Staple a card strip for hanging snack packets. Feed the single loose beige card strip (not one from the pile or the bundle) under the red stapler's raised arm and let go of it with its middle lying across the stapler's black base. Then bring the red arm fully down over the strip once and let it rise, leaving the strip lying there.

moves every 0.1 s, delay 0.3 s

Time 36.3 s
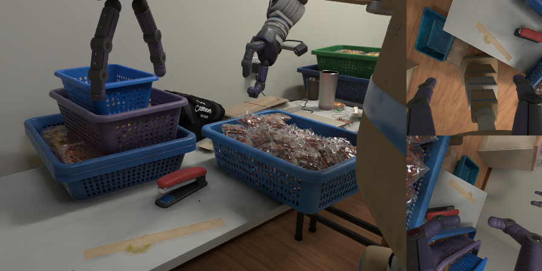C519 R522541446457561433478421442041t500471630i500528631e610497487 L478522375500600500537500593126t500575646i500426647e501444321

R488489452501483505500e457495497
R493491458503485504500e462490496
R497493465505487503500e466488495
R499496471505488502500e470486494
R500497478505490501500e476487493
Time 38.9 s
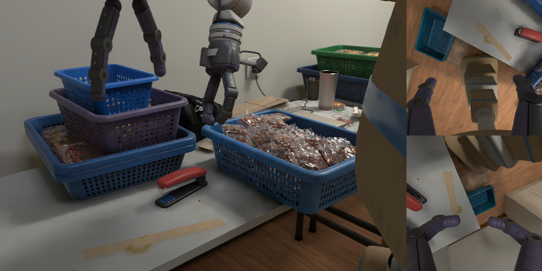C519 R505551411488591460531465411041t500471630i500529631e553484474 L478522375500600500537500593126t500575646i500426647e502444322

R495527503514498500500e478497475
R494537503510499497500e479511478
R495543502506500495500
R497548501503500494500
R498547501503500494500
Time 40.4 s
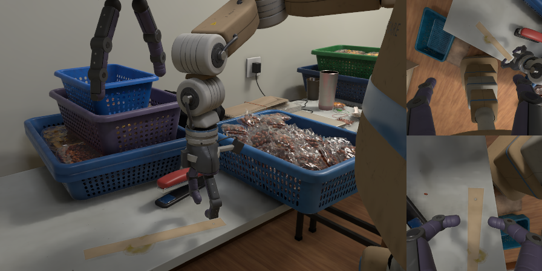C519 R500597415500600500538500408041t500471630i500529631e531498448 L478522375500600500537500593126t500575646i500426647e502444322

R501512498t500502500i500499500
R502516498t500503499i500496499
R502516498t500499500i500499500
R502512498t500502500i500495499
R501508499t500500501i500499500
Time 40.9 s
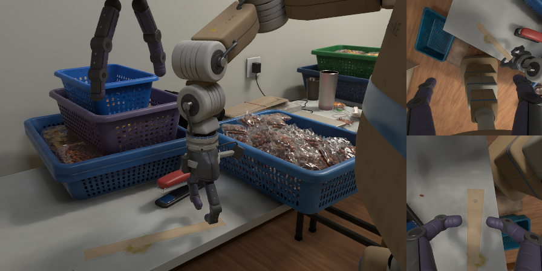C519 R500601415500600500538500408035t500474630i500526630e531500447 L478522375500600500537500593126t500575646i500426647e502444322

R501506499t500503499i500496499
Rt500500501i500502501
Rt500500501
Rt500504501i500497501
hold
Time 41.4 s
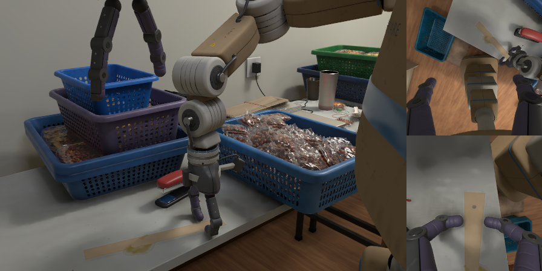C519 R500606415500600500538500407029t500476629i500522629e531505446 L478522375500600500537500593126t500575646i500426647e502444322

Rt500504500
Rt500501499i500498499
Rt500503499i500495498
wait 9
R501497500
R501494500
R501491499
R501490499
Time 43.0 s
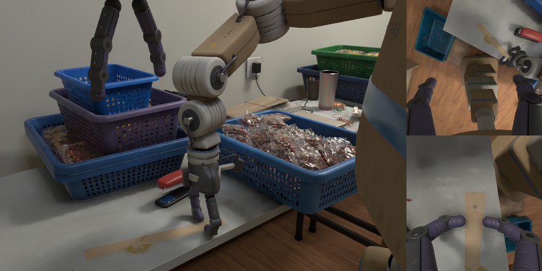C519 R500606415500600500538500408024t500479630i500520630e531505445 L478522375500600500537500593126t500575646i500426647e502444322

R501490499t500503499i500495499
R501490500
R501490500i500495498
R501491499t500504498i500495498
R501494499
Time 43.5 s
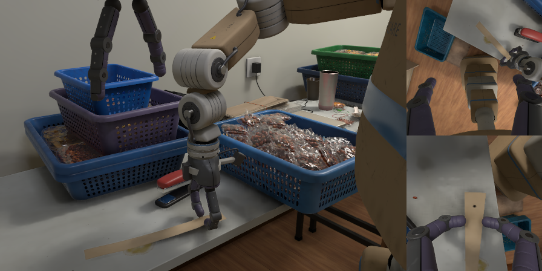C519 R500603415500600500538500408023t500479630i500519630e531503447 L478522375500600500537500593126t500575646i500426647e502444322

hold
Rt500503499
Ri500497499
Rt500502500
Rt500501500i500498500
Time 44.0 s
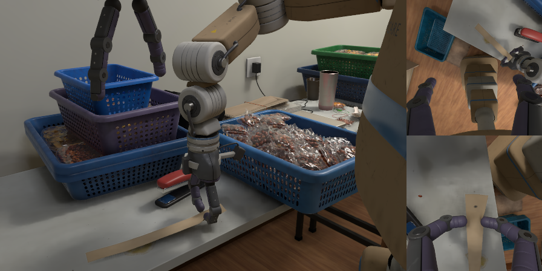C519 R500600415500600500538500408019t500481629i500517630e531501447 L478522375500600500537500593126t500575646i500426647e502444322

hold
Ri500499500
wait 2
R500498501500503500500
R500497502500507500500
R500496503500512500500
R500495503500516500500
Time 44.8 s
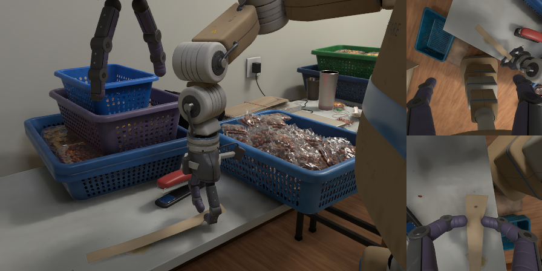C519 R500600415500600500538500408020t500481630i500518631e531501447 L478522375500600500537500593126t500575646i500426647e502444322

R500495503500517500500
R500495504501518500500
R500495504501518500500
R500494503500518500500i500499500
R500494503500517500500
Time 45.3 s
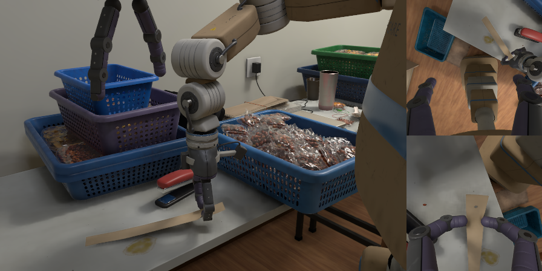C519 R500599417500600500517500402020t500481630i500518631e532501449 L478522375500600500537500593126t500575646i500426647e502444322

R500495504500516500500
R500496503500514500500
R500496502500511500500
hold
hold
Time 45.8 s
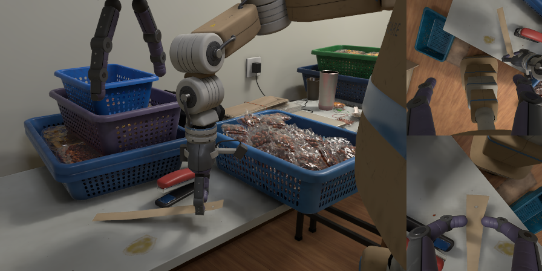C519 R499597419500600500487500401020t500481630i500518631e533502451 L478522375500600500537500593126t500575646i500426647e502444322

hold
R502499503
R503499508
R504500513
R505500516500499501500
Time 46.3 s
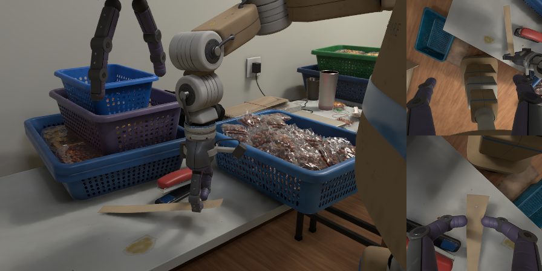C519 R499596420500600500477500403020t500481630i500518631e534502451 L478522375500600500537500593126t500575646i500426647e502444322

R505500516
R505500517501498500500
R505501516
R505502515500499500500
R504505512500499500500
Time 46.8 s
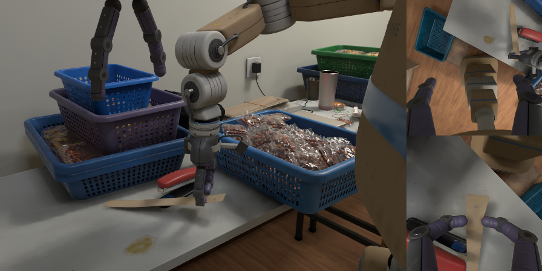C519 R501597427499600500478500402020t500481630i500518631e537502457 L478522375500600500537500593126t500575646i500426647e502444322

R503508508
R502510504
R501511502
R501510500e498504496
R501508500t500499500i500501499
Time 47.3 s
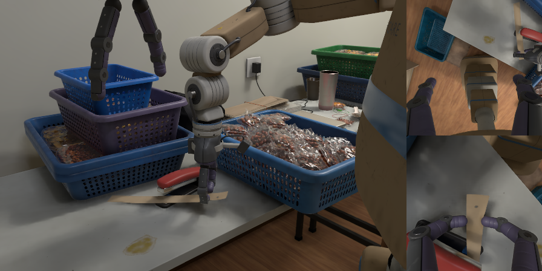C519 R502600434500600500480500402020t500481630i500518631e540503460 L478522375500600500537500593126t500575646i500426647e502444322

Ri500501500
R501501499i500501500
hold
hold
hold
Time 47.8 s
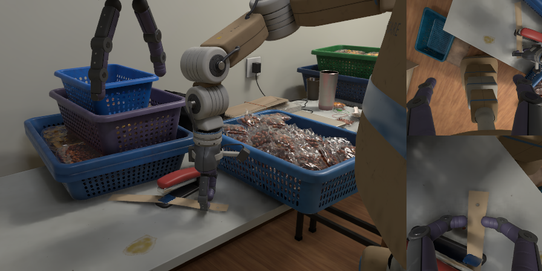C519 R502605434500600500480500402020t500481630i500518631e539505459 L478522375500600500537500593126t500575646i500426647e502444322

Rt500499500i500501500
Rt500492501i500508500
Ri500508500
hold
Rt500498500
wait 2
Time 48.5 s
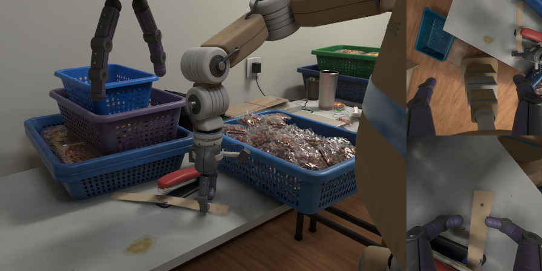C519 R502605434500600500480500402034t500474631i500525631e539505459 L478522375500600500537500593126t500575646i500426647e502444322

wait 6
R501495499
R501489499
R501482499
R501476499
R500475499
R500479499
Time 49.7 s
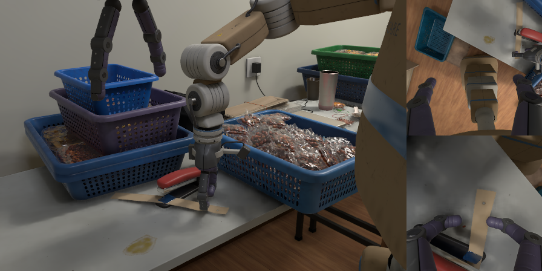C519 R502603434500600500480500402036t500473630i500526631e540504460 L478522375500600500537500593126t500575646i500426647e502444322

R501487499
R501494499
hold
hold
R499493499500502500500t500507500i500495500
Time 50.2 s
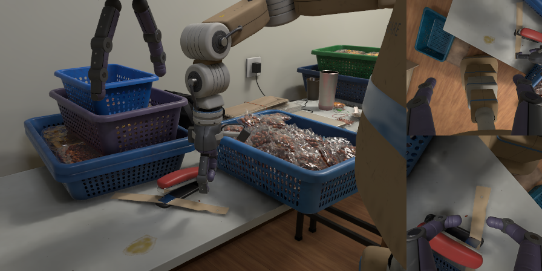C519 R502594434500600500480500402036t500473630i500526631e540499462 L478522375500600500537500593126t500575646i500426647e502444322

R497486500500505500500
R492479501500509500500i500495500e495487496
R487477502500512500500i500495500e491482492
R479481503500515500500t500501500i500495500e490485487
R473490505500517500500t500502500i500495500e485495481
R470496506500518500500t500503500i500495500
